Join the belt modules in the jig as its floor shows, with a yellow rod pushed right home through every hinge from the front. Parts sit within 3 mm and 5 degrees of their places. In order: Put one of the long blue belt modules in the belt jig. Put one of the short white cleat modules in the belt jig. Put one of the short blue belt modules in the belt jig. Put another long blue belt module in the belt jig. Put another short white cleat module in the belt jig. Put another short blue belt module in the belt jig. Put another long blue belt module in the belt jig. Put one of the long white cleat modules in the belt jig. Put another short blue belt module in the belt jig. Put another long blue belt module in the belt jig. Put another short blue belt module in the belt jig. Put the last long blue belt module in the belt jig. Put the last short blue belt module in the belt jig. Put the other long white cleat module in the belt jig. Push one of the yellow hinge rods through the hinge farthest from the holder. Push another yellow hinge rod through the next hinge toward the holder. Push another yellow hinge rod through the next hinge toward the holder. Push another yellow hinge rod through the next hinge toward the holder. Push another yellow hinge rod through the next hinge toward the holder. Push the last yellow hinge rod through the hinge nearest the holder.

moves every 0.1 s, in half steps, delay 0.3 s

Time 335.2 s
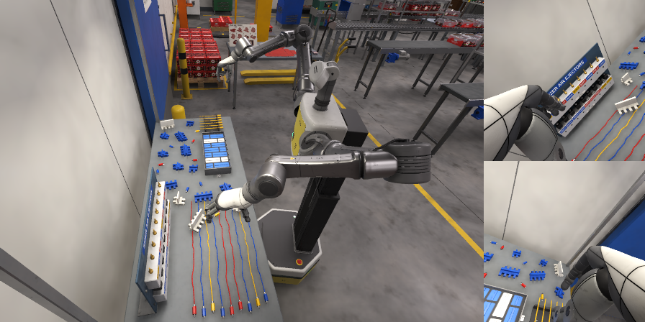C543 R481651607495599490401496514017t515527634i516574635m507548580r489543572e596595632 L497660367500600500600500492104t509510633i525388635m506387635r489387631e609591362

R493514519475502507500e497592544
R486522508471498506500e489602542
R481530497470494504500e477608537
R470530475469490506500e458616530
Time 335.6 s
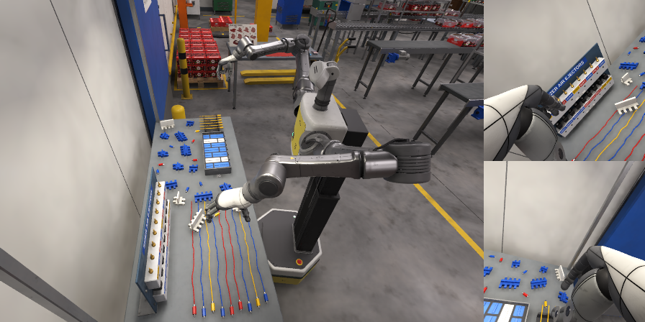C543 R480652613489596474402493517017t515527634i516574635m507548580r489543572e598613642 L498660367500600500600500492104t509510633i525388635m506387635r489387631e609591362

R464536458468486504500e444624521
R454536438469482502500e426622509
R448534413471476501500e408616496
R444534393473472501500e391610480
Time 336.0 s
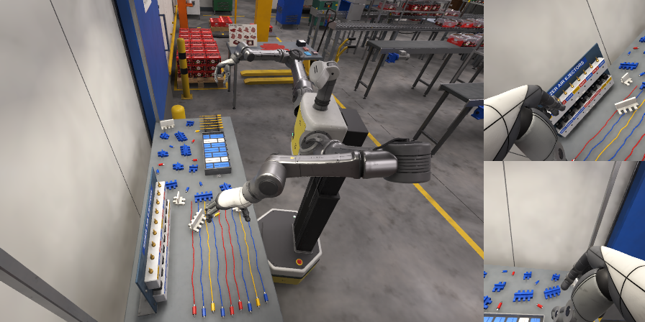C543 R474658610487587452401493514017t515527634i516574635m507548580r489543572e590637648 L497660367500600500600500492104t509510633i525388635m506387635r489387631e609591362

R442538377480466503500e381602464
R444544368489462505500e376594448
R447554363500458508500e377586434
R450568360507454512500e379582419
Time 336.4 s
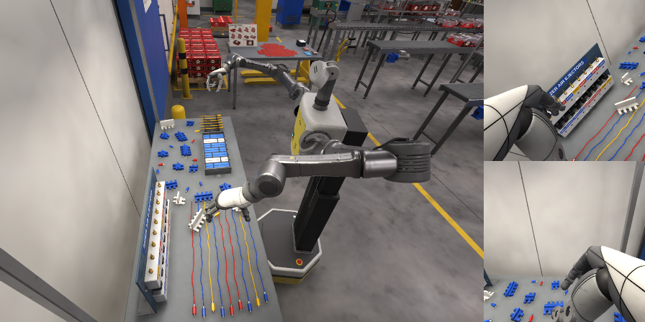C543 R463665589498575434400494496017t515527634i516574635m507548580r489543572e567661645 L497660367500600500600500492104t509510633i525388635m506387635r489387631e609591362

R456578359515452517500e386572408
R465586354520450521500e396564399
R474586350523448523500e405556391
R484582347523446525500e413548383
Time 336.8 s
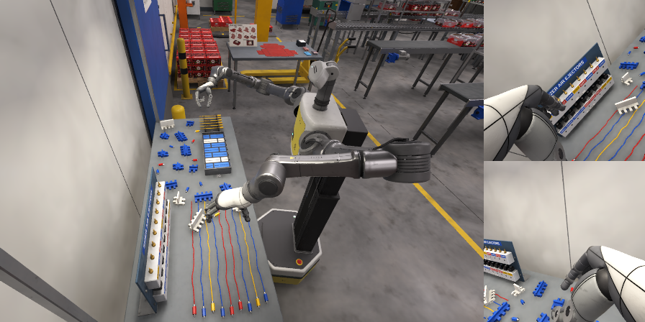C543 R451679560515576437408488463017t515527634i516574635m507548580r489543572e541678628 L497660367500600500600500492104t509510633i525388635m506387635r489387631e609591362

R496572346521446525500e422538380
R507562347521446525500e432528379
R516554353519448526500e443522379
R522546359517448526500e452514382
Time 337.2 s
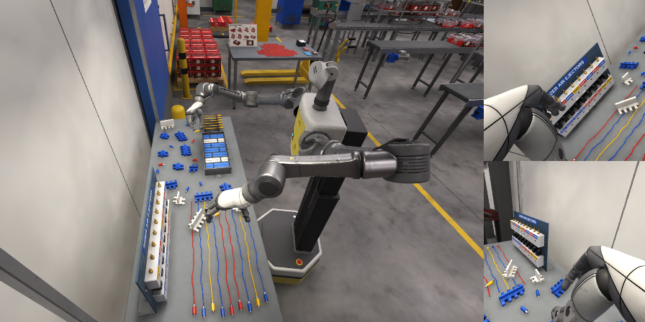C543 R446697528523588458433483428017t515527634i516574635m507548580r489543572e522688604 L497660366500600500600500492104t509510633i525388635m506387635r489387631e609591362

R529538370517450524500e462508388
R534530381516452523500e469502392
R535524391514456521500e477500400
R534518404511460520500e484498411
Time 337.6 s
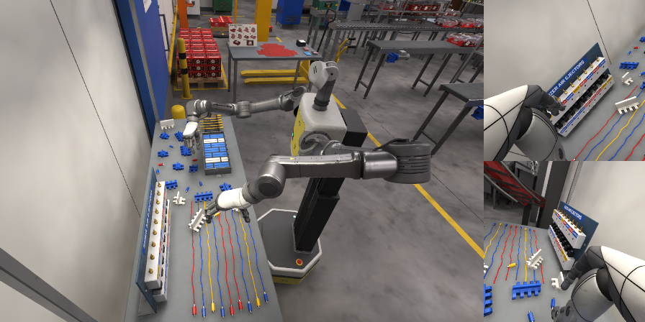C543 R449709497519596480469486406017t515527634i516574635m507548580r489543572e511691579 L497661366500600500600500492104t509510633i525388635m506387635r489387631e609591362

R534514418509466518500e488496423
R532510433508470514500e493494436
R527508447507476511500e496494445
R521504461505482509500e497496457
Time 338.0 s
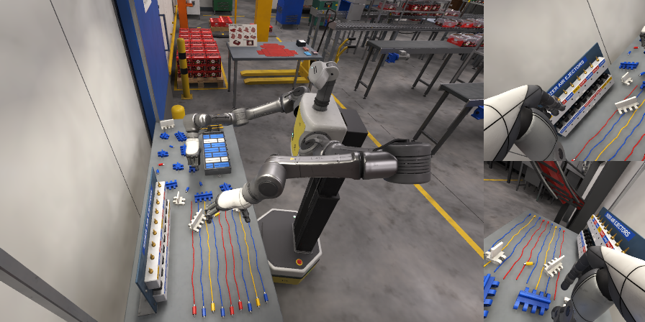C543 R455715475508599494502494400017t515527634i516574635m507548580r489543572e507691560 L497660366500600500600500492104t509510633i525388635m506387635r489387631e609591363

R514502476504488507500
R509500487501494504500
hold
hold
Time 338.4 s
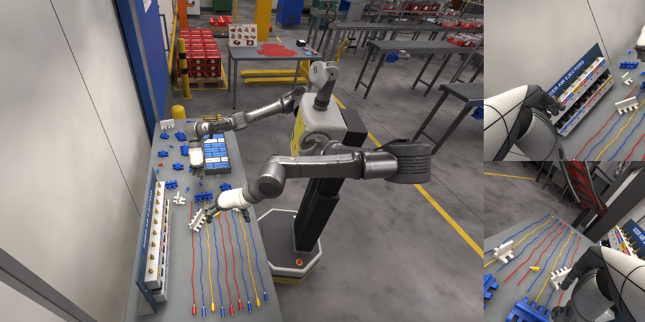C543 R460717464501600500519500402017t515527634i516574635m507548580r489543572e507690551 L497661366500600500600500492104t509510633i525388635m506387635r489387631e609591363

hold
hold
hold
R501498504
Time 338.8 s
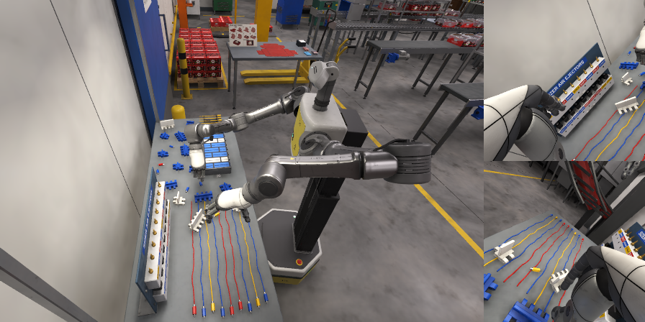C543 R460717463500600500521500402017t515527634i516574635m507548580r489543572e507690551 L497660366500600500600500492104t509510633i525388635m506387635r489387631e609591363

hold
hold
hold
R502518501
R504544501500498500500
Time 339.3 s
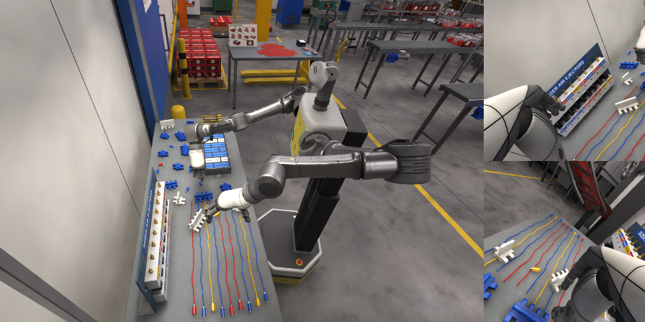C543 R460717464500600500521500402017t515527634i516574635m507548580r489543572e507690551 L497660366500600500600500492104t509510633i525388635m506387635r489387631e609591363

R505568503
R503582503
R503588503
R503586503
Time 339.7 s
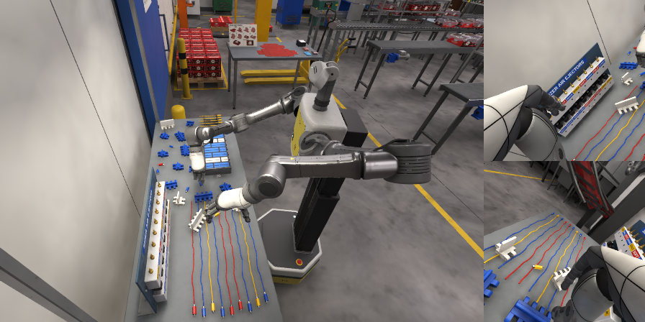C543 R460726463500600500521500402017t515527634i516574635m507548580r489543572e509694551 L497660366500600500600500492104t509510633i525388635m506387635r489387631e609591363

R503568503
R503544503
R502522501
hold
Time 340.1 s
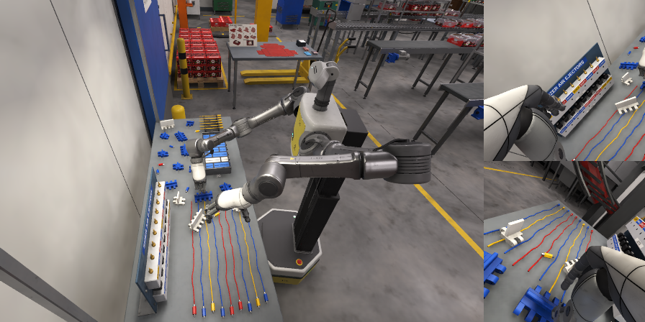C543 R460743464501600500521500402017t515527634i516574635m507548580r489543572e513700549 L497660366500600500600500492104t509510633i525388635m506387635r489387631e609591363

hold
hold
R503510503t501505500i500496500
R504526501501500502500t501506500i500495500
R504530501t501506500i500495500
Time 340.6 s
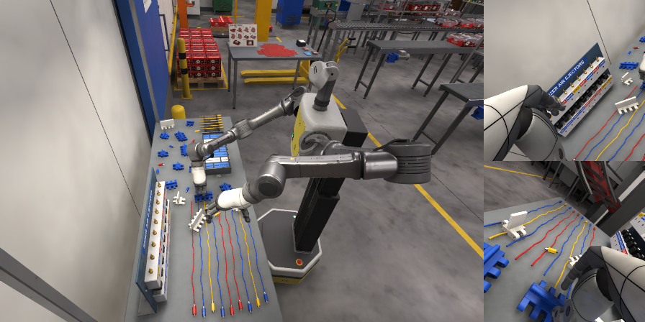C543 R460746464500600500521500402017t515527634i516574635m507548580r489543572e513701549 L497660366500600500600500492104t509510633i525388635m506387635r489387631e609591363

R502526501t501505500i500495500
R503516503t501505500i501494500
Rt501505500i501494500
Rt501505500i501494500
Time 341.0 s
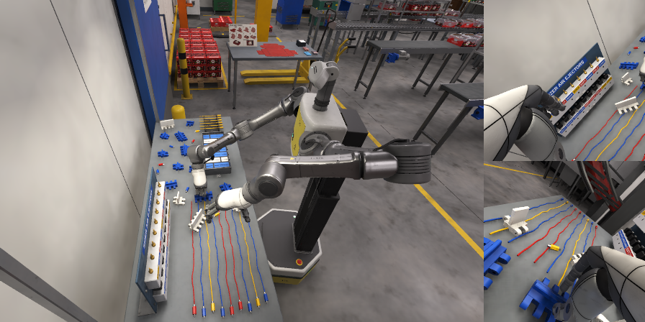C543 R460751464500600500521500402008t516533634i517569636m507547580r489543572e515703548 L497660366500600500600500492104t509510633i525388635m506387635r489387631e609591363

Rt501505500i500499500
R502498501t500504498i500495498
Rt501507497i501492497m500500498r500501497
Rt500507497i501490497m500500496r500500497
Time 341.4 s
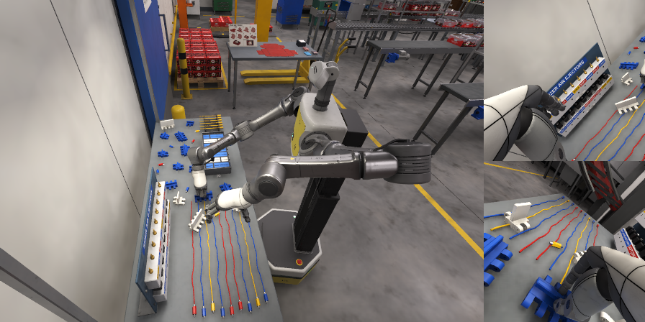C543 R460753464500600500521500402000t517539635i518562636m507547580r489543572e515704548 L498660366500600500600500492104t509510633i525388635m506387635r489387631e609591363

Rt501510497i502490497r500500497
Rt501511497i502490497m500500497r500500497
Rt501513496i502489496m500500497r500500497
R502494501t501513495i502487495m500500497r500500497
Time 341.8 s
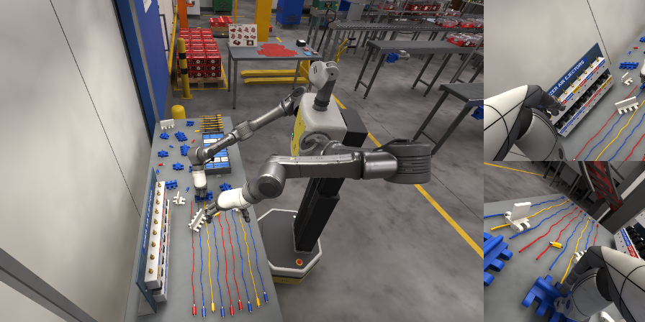C543 R460753464500600500521500402000t517540634i517560635m507548577r489544569e515704548 L497660366500600500600500492104t509510633i525388635m506387635r489387631e609591363

R503472503t501514495i502486494m500500497r500501497
R502444508t501515495i502485494m500500497
R504424522t501516494i502484494m500500497r500501498
R504416536t501518493i503483493m500500497r500501498
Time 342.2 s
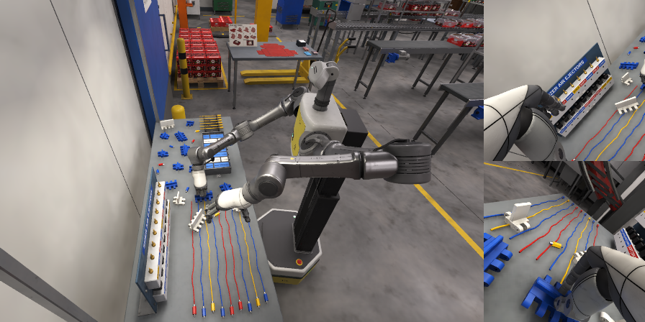C543 R461752464500600500521500402000t517541634i518560635m507548573r489544565e515703548 L497660366500600500600500492104t509510633i525388635m506387635r489387631e609591363

R505430557t501519493i503482493r500501498
R508450575498500499500t501519493i503482492m500500498r500501498e495486568
R508472593t501519493e501486589
R508488606t501519493e510490592
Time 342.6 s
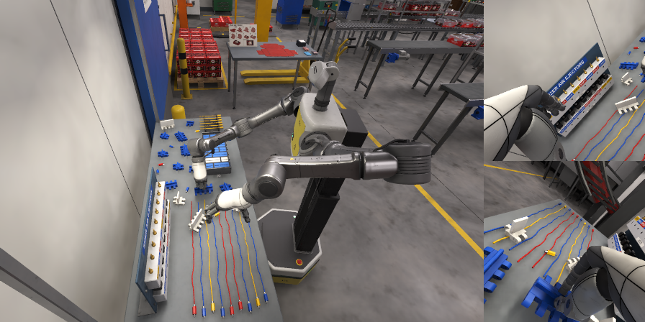C543 R461737469499600500521500402000t517541634i517560635m507548570r489545562e512700557 L497660366500600500600500492104t509510633i525388635m506387635r489387631e609591363

R509498611499502498500t501519493e519500588
R510500613t501519493m500501499
R510500613t501519493r500501499
R509500611499500498500t501519493
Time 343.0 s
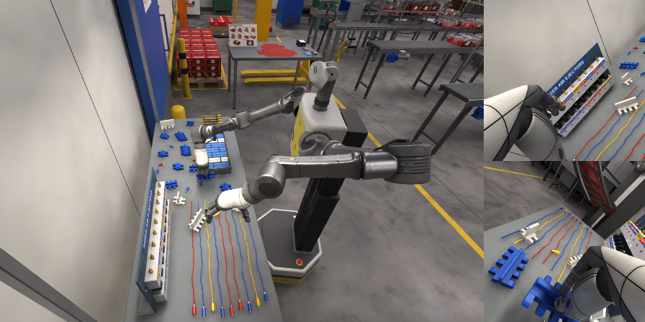C543 R462732489499600499521499402000t517541634i517559635m507548568r489546561e515699576 L497660366500600500600500492104t509510633i525388635m506387635r489387631e609591362

R509500611t501519493
R508500614499502498500t501519493
R508500614t501519493
R509500611t501519493
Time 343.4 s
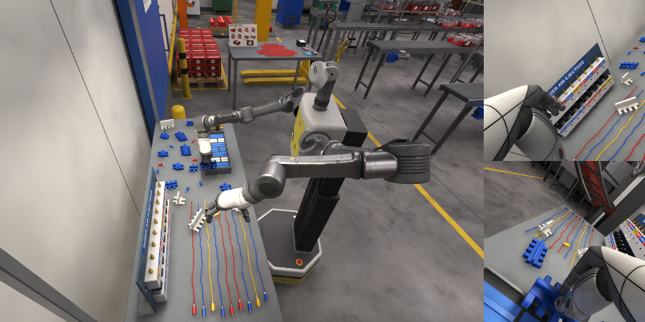C543 R464732512499600498520498402000t517541634i517559635m507549568r489547560e523699593 L497660366500600501600500492104t509510633i525388635m506387635r489387631e609591362

R509498611t501519493
R509500611499502498500t501519493
R509500611t501519493
R509500609t501519493
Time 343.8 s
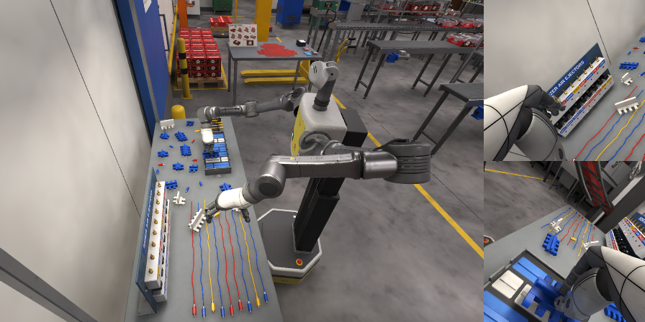C543 R466732535500600498519498402000t517541634i517559635m507549568r489547560e531697608 L497660366500600500600500492104t509510633i525388635m506387635r489387631e609591362

R509498609500500500500t501519493
R509498609t501519493
R509498609500502500500t501519493
R509500609t501519493
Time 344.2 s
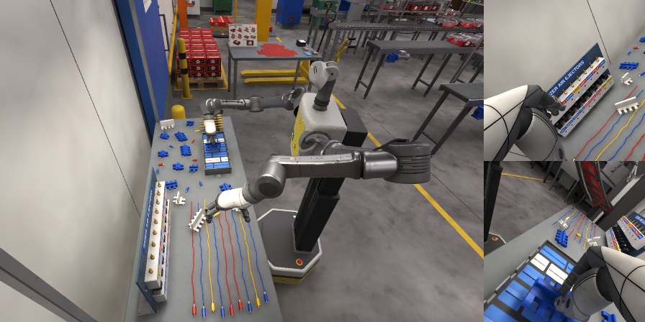C543 R467732559500600497518497402000t517541634i517559635m507549568r489547560e539693618 L497660366500600500600500492104t509510633i525388635m506387635r489387631e609591362

R509504603499500498500t501519493
R508510593499500498500t501519493
R507518564t501519493
R504520538t501519493
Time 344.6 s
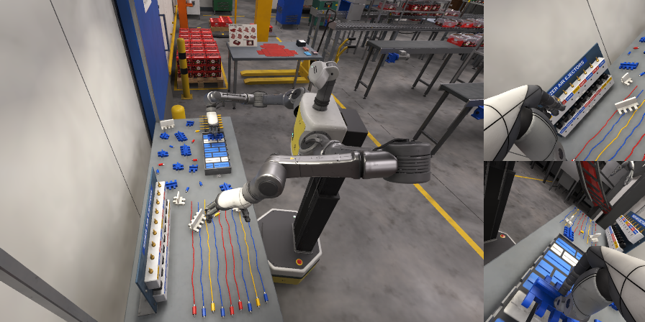C543 R469732582500600496517496402000t517541634i517559635m507549568r489547560e546689626 L498660367500600500600500492104t509510633i525388635m506387635r489387631e609591362

R502512516t501519493
Rt501519493
R501498498t501519493
Rt501519493
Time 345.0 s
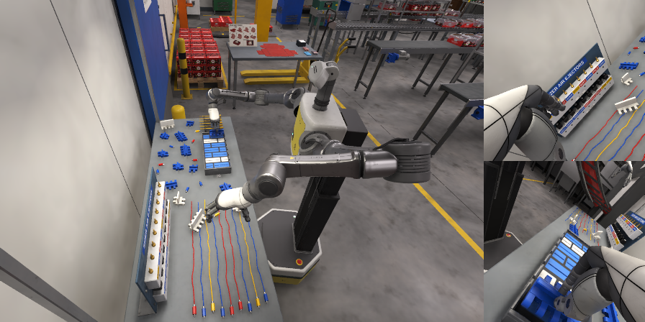C543 R470736595501600495517495402000t517541634i517559635m507549568r489547560e547689627 L497660367500600500600500492104t509510633i525388635m506387635r489387631e609591362

Rt501519493
Rt501519493
Rt501519493
R501498498t501519493
